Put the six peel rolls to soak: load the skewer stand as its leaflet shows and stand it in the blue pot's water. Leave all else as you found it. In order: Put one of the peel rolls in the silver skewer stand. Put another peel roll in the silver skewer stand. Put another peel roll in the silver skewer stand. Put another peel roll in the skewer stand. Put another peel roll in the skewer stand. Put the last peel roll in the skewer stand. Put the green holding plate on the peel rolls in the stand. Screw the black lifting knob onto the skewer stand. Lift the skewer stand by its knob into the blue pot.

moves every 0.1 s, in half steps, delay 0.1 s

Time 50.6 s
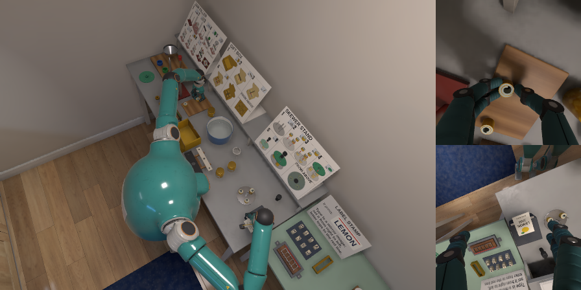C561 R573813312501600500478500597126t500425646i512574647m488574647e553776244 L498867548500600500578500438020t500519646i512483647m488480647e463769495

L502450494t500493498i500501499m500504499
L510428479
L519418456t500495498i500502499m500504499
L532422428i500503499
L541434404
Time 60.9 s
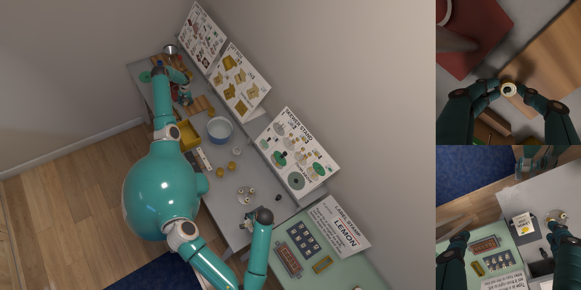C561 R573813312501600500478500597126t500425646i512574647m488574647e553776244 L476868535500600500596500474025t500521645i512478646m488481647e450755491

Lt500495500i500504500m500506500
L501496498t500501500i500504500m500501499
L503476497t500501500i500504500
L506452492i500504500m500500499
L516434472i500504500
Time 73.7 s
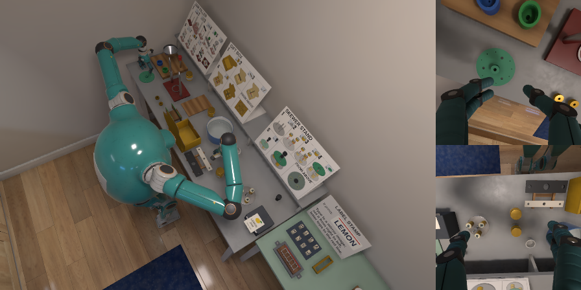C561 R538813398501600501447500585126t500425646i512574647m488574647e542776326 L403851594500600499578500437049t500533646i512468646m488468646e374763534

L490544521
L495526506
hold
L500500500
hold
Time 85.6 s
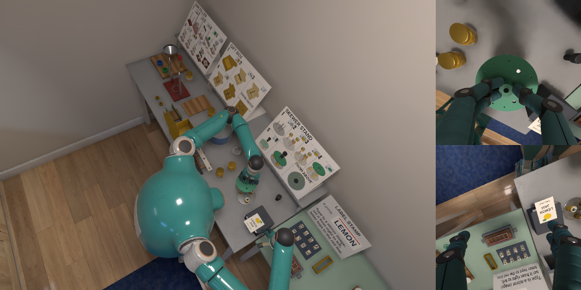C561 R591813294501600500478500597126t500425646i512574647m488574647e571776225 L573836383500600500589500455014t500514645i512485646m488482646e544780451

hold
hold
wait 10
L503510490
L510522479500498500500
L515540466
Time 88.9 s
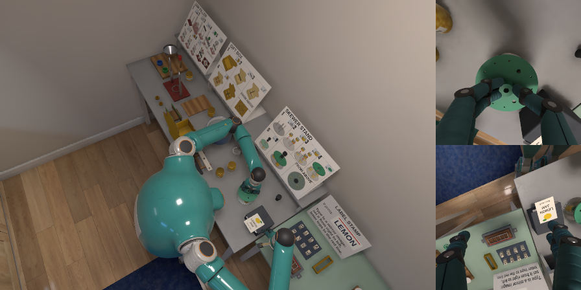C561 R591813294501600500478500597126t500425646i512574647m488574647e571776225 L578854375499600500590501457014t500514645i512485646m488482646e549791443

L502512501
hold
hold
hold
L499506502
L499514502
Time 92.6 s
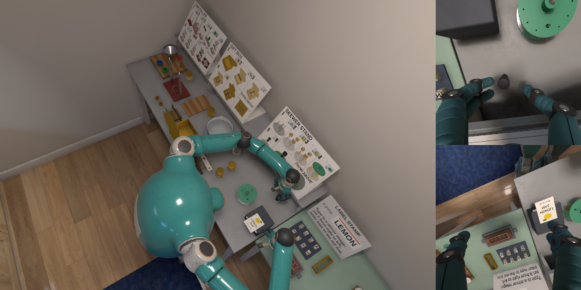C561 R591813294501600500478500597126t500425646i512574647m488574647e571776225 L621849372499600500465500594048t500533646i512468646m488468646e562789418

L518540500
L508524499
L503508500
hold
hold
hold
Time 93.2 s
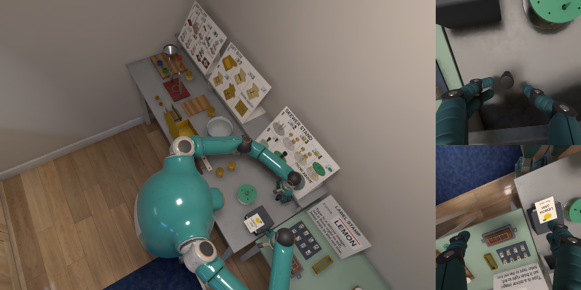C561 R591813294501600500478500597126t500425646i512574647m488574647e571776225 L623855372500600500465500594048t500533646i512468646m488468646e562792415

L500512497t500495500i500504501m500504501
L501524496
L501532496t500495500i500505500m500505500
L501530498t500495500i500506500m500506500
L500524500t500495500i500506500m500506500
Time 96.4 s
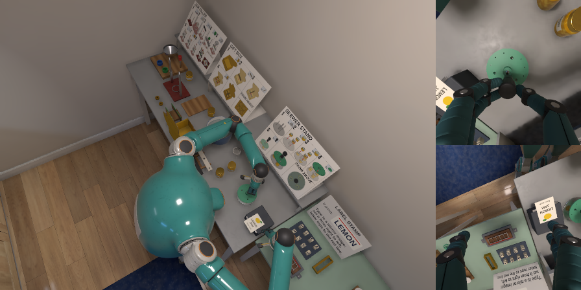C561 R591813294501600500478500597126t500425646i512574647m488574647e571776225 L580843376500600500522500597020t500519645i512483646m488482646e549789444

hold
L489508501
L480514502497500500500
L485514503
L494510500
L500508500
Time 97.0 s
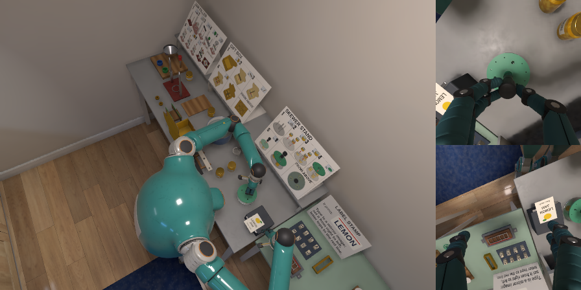C561 R591813294501600500478500597126t500425646i512574647m488574647e571776225 L577845376500600498522502597020t500519645i512483646m488482646e547791445

L500508500
L500506500
L500506500
L500506500
L500506500
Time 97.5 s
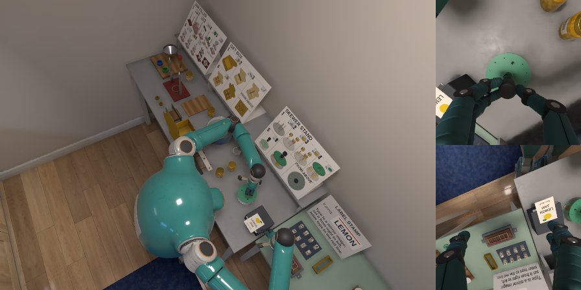C561 R591813294501600500478500597126t500425646i512574647m488574647e571776225 L577847376500600498522502597020t500519645i512483646m488482646e547792445

L500506500
L500506500500508500500
L500506500500548500500
L501506498500590500500
L501506498500610500500
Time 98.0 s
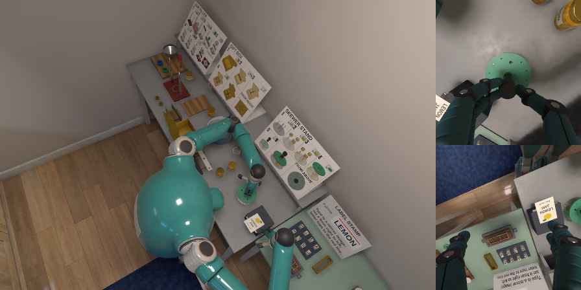C561 R591813294501600500478500597126t500425646i512574647m488574647e571776225 L577848376499600499553502585019t500519645i512483646m488483646e547791445

L501506498498616499500
L500506497498616499500
L500506497500616500500
L500506497500616500500
L498506496500616500500
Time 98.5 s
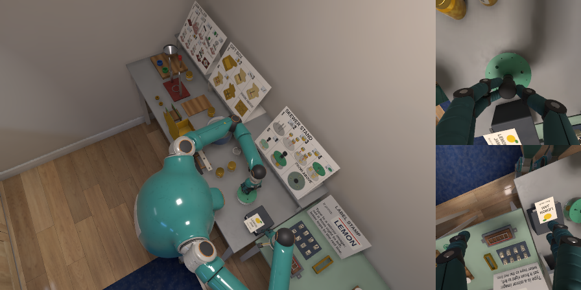C561 R591813294501600500478500597126t500425646i512574647m488574647e571776225 L577848376499600500600501496019t500519645i512483646m488483646e549788444

L498506496500616500500
L498506496500616500500
L498506496500616500500e505486497
L497506497500616500500
L495506496497616500500
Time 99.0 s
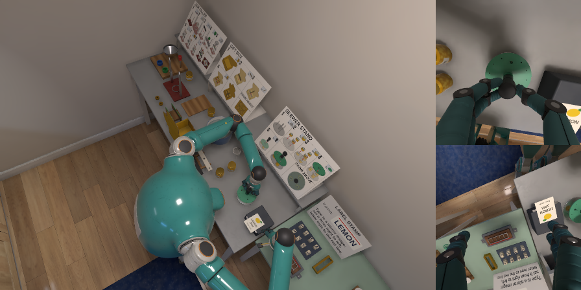C561 R591813294501600500478500597126t500425646i512574647m488574647e571776225 L577848375499600502546502411019t500519645i512483646m488482646e550785443

L494506498499616502500
L496506499500616500500
L496506499500616500500
L496506499499616502500
L494506500499618502500
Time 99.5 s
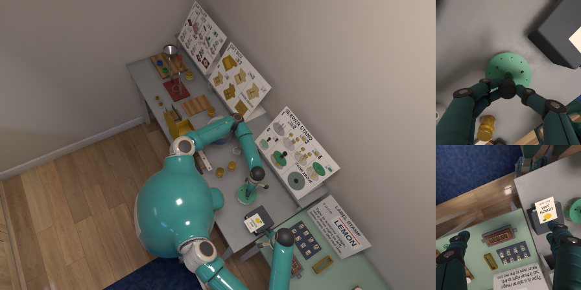C561 R591813294501600500478500597126t500425646i512574647m488574647e571776225 L577848375501600502454502411019t500519645i512482646m488482646e550783443

L494506500499616502500
L496506502500616500500e499486504
L496506502500616500500
L496506502499618502500
L497506503499616502500
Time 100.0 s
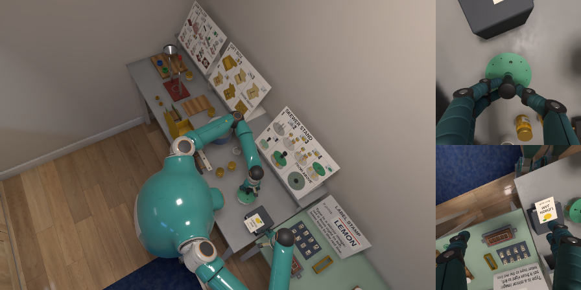C561 R591813294501600500478500597126t500425646i512574647m488574647e571776225 L577848375502600500400502508019t500519645i512483646m488482646e550779445

L497506503500616500500
L499506502500616500500
L499506502502608501500
L499506502502570501500
hold
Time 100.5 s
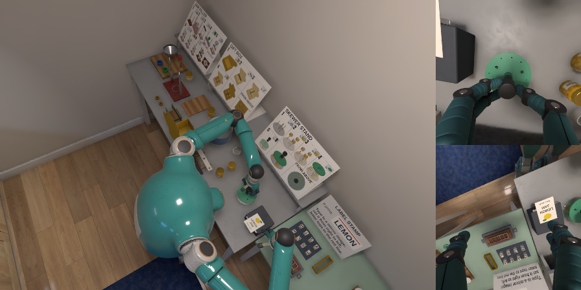C561 R591813294501600500478500597126t500425646i512574647m488574647e571776225 L577848376502600499445502584019t500519645i512483646m488482646e549778445

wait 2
L499504502t500488496i500510497m500510497
Lt500501500i500501500m500501500
L497502500t500501500i500499500m500499500
L497500500t500502500i500497500m500497500
Lt500503500i500496500m500496500
L499502502500494500500t500507500i500492500m500493500
L498502499500454500500m500493500
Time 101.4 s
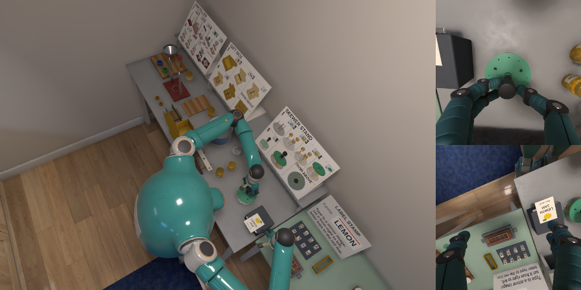C561 R591813294501600500478500597126t500425646i512574647m488574647e571776225 L577848376501600499446501584030t500524645i512477647m488477647e549778445

L498500499500410503500m500496500e503500497
L500500497500390503500i500498500
L500500497502386501500
L500500497500384500500
L500500497500384500500
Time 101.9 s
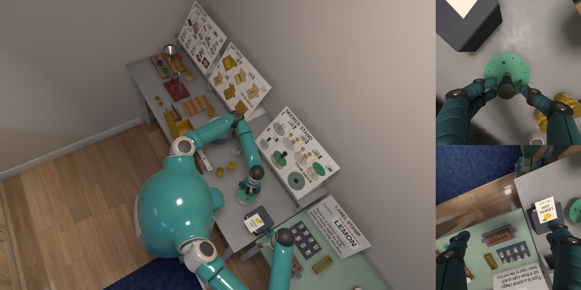C561 R591813294501600500478500597126t500425646i512574647m488574647e571776225 L576848375501600500400501504038t500528645i512473647m488473647e550779444

L500500497499386502500
L501500498499384502500
L501500498500384500500
L501500498502386501500e500502497
L501502498502386501500
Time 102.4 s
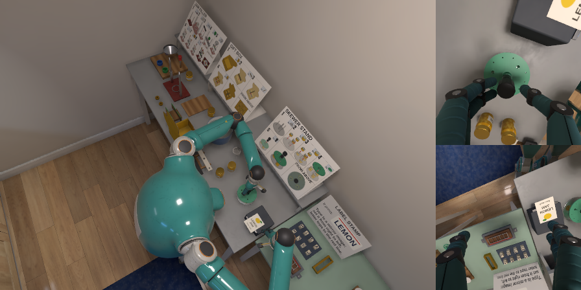C561 R591813294501600500478500597126t500425646i512574647m488574647e571776225 L576848375500600500448500415038t500528645i512473647m488473647e550782444

L503500500500384500500
L500502500500384500500
L502500501500384500500
L502500501500384500500
L502500501500386500500
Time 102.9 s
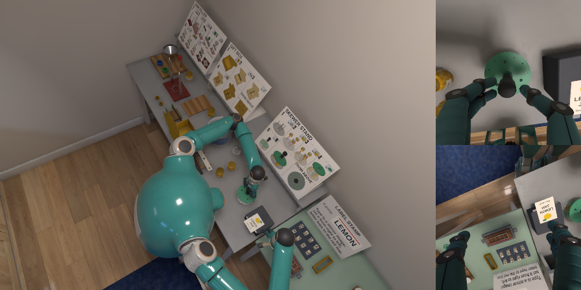C561 R591813294501600500478500597126t500425646i512574647m488574647e571776225 L577848375500600500550500413038t500528645i512473647m488473647e549785444

L500500500500386500500e500506500
L500502500500384500500
L502500501502384501500
L500500503500386503500
L500500503500386500500
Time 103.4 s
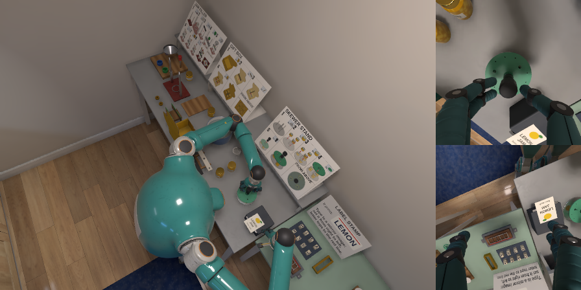C561 R591813294501600500478500597126t500425646i512574647m488574647e571776225 L577848375500600500600500501038t500528645i512473647m488473647e549787444

L499500502500384500500
L499500502500386500500
L500500500500386500500e500508500
L498502499502384501500
L499500502502392501500
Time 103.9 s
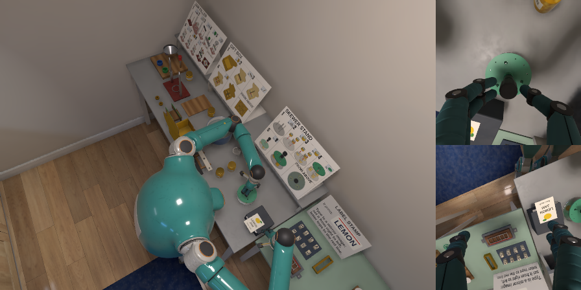C561 R591813294501600500478500597126t500425646i512574647m488574647e571776225 L577848376500600500557500582038t500528645i512473647m488473647e548790445

L499500502500432500500
hold
hold
L501500498500500500500
hold
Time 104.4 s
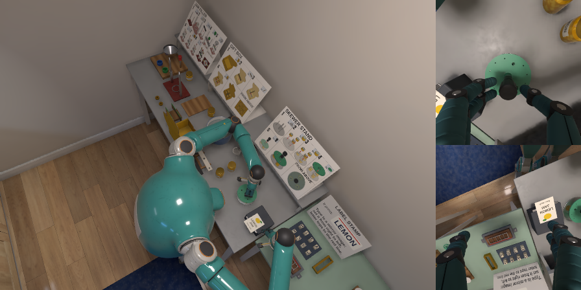C561 R591813294501600500478500597126t500425646i512574647m488574647e571776225 L577848376500600500519500598038t500528645i512473647m488473647e548792444

L500500500
Lt500496500i500504500m500504500
L500498500i500505500m500505500
L502498501t500496500i500505500m500505500
Lt500496500i500505500m500505500
Lt500496500i500505500m500505500
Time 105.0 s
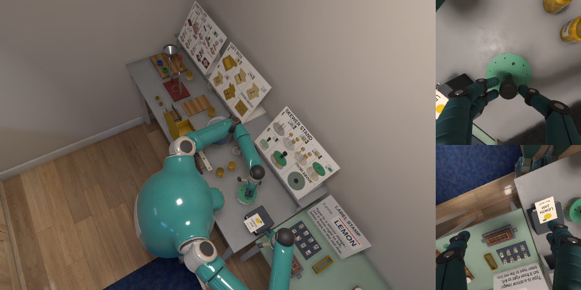C561 R591813294501600500478500597126t500425646i512574647m488574647e571776225 L577847376500600500519500598029t500524645i512477647m488478647e548791444

Lt500496500i500505500m500505500
Lt500501500i500505500m500505500
Lt500501500i500502500m500500499
Lt500491497i500506498m500507498
L500500500t500481493i500512495m500513495
L500500500500508500500t500475489i500518492m500519493
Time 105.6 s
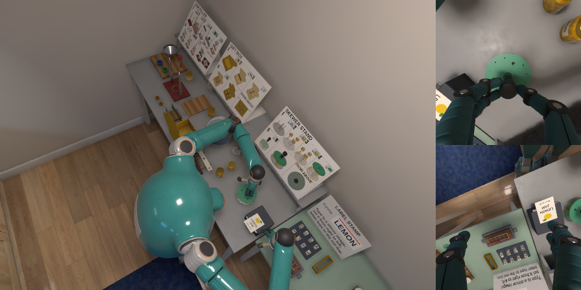C561 R591813294501600500478500597126t500425646i512574647m488574647e571776225 L577848376500600500519500598021t500520645i512483647m488482646e548791444

L501502498500548500500
L501502498500590500500i500518493m500519493
L501504498500610500500i500517493
L501504498500616500500
L500504497500616500500m500518493
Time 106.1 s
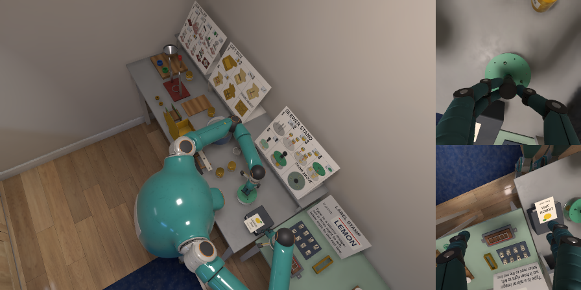C561 R591813294501600500478500597126t500425646i512574647m488574647e571776225 L577848376500600500582500558020t500520645i512483646m488483646e548789444

L500504497500616500500e503484500
L500504497500616500500
L498504496500616500500
L498504496499616502500
L498504496499616502500
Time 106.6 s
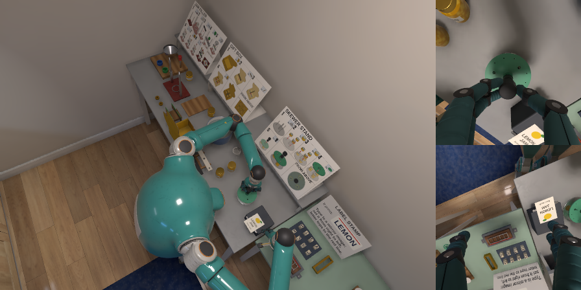C561 R591813294501600500478500597126t500425646i512574647m488574647e571776225 L577848375500600500590500456020t500519645i512483646m488483646e549786444

L497504497498616499500
L496504499498616499500
L496504499500616500500
L496504499500618500500e503486500
L496504499500618500500
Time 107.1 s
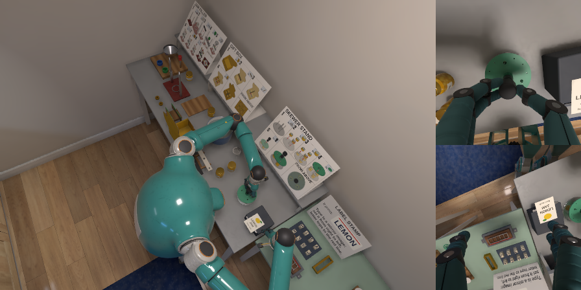C561 R591813294501600500478500597126t500425646i512574647m488574647e571776225 L577848375500600500505500400020t500519645i512483646m488482646e550783444

L494504500500616500500
L494504500500616500500
L496504502499616502500
L495504503499616502500
L496504505500616500500
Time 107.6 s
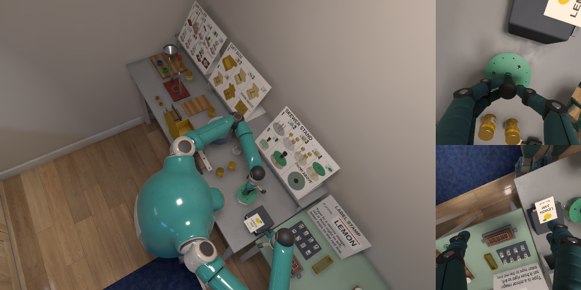C561 R591813294501600500478500597126t500425646i512574647m488574647e571776225 L577848375500600500414500448020t500519645i512483646m488482646e550781444

L497504503500616500500
L499504504500616500500e499488502
L499504504500616500500
L499504504500616500500
L500504506500614500500
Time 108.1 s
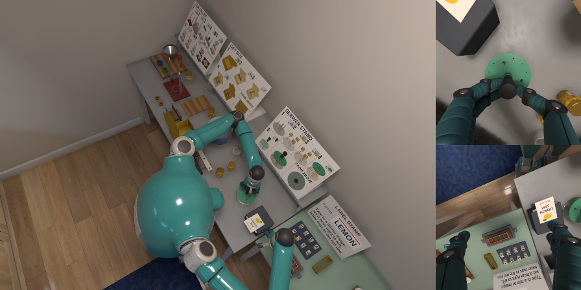C561 R591813294501600500478500597126t500425646i512574647m488574647e571776225 L577848375501600500414501551020t500519645i512483646m488482646e550778444

L502504504500608500500
L502504504502568501500
L500504503502526501500
hold
hold
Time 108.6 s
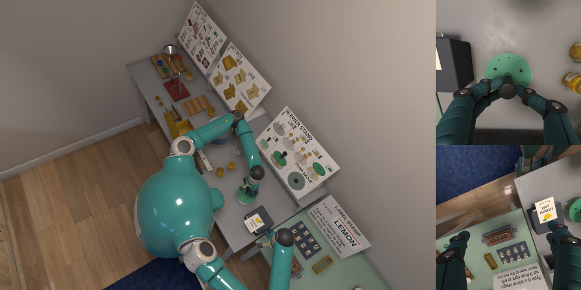C561 R591813294501600500478500597126t500425646i512574647m488574647e571776225 L577848375500600500451500587020t500519645i512483646m488482646e550778444

Lt500483493i500513495m500514495
L500502503t500494498i500505499m500505499
L500500503t500501500i500499500m500499500
Lt500502500i500498500m500498500
L500500503500498500500t500503500i500497500m500497500
L502500501500490500500t500504500i500496500m500496500
L502500501500452500500t500506500i500492500m500493500
L500500500500410500500i500492500
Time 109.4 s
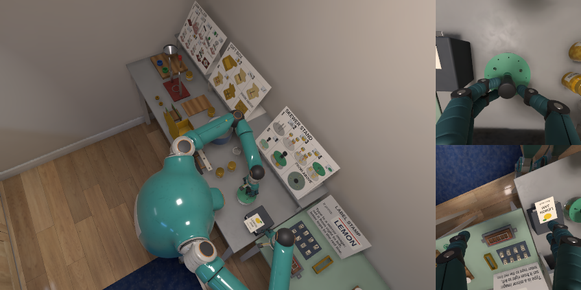C561 R591813294501600500478500597126t500425646i512574647m488574647e571776225 L577848376500600500445500583029t500524645i512478647m488478647e550778444

L498500499500388500500i500495500m500496500e500500500
L498500496500384500500t500501501i500499500
L498500496499384502500
L498502499499384502500
L500500500502384501500
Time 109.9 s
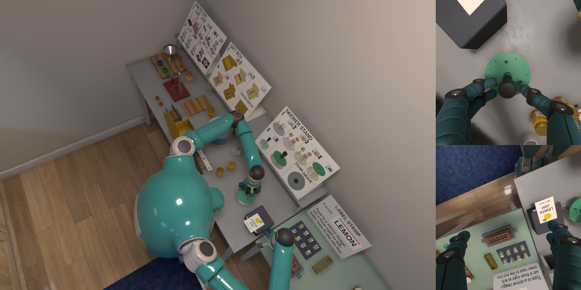C561 R591813294501600500478500597126t500425646i512574647m488574647e571776225 L576848375500600500400500496038t500528646i512473647m488473647e550780444

L501500498502384501500
L501500498500384500500
L501502498500384500500
L501500498500384500500e501502498
L501500498502384501500
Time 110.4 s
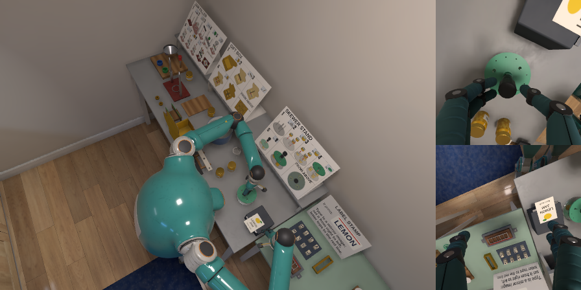C561 R591813294501600500478500597126t500425646i512574647m488574647e571776225 L577848375500600500456500410038t500528646i512473647m488473647e550782444

L503500500502384501500
L503502500500384500500
L502500501500384500500
L500500500500384500500
L500500500502384501500
